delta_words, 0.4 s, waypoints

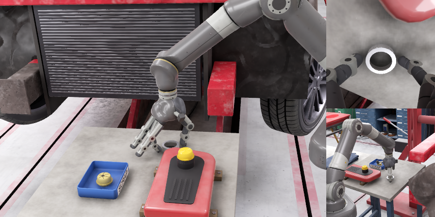R -12 735 1282, 0 100 0, -92 0 -38, 69, tips 0 -47 175, 30 124 157, 0 45 178, -30 123 159. Camera 761, -2 43 90, 100 5 0

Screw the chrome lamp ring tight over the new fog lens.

R right 0 close 17t500508500i500500500m500491500r500502498
